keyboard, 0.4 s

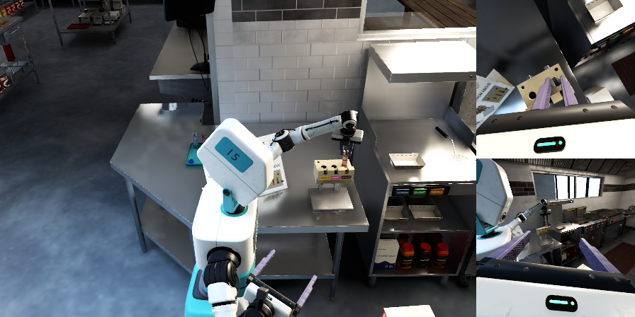R 122 954 824, 53 7 85, 82 23 -53, 128. L 471 1107 1644, 14 91 39, 94 1 -35, 24. Base. Camera 1397, -2 56 83, 100 4 0

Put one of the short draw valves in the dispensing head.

L> a1 f36 x24
